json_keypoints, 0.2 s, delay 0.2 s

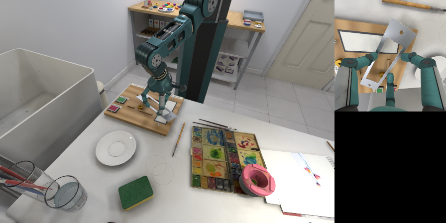R 314 -329 78, 9 -13 -99, 57 -81 16, 61, tips 0 -42 153, 32 18 152, -33 19 152. Base. Camera 780 -392 539, -67 16 -72, 18 98 5
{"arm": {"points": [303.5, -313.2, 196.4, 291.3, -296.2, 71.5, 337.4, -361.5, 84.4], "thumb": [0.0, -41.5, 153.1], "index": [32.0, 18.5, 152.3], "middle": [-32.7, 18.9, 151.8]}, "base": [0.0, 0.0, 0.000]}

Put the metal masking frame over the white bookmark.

{"arm": {"points": [298.5, -295.6, 197.4, 279.1, -294.6, 74.4, 340.6, -318.3, 82.4], "thumb": [0.0, -31.5, 151.2], "index": [26.1, 14.7, 150.7], "middle": [-27.6, 16.0, 150.5]}}
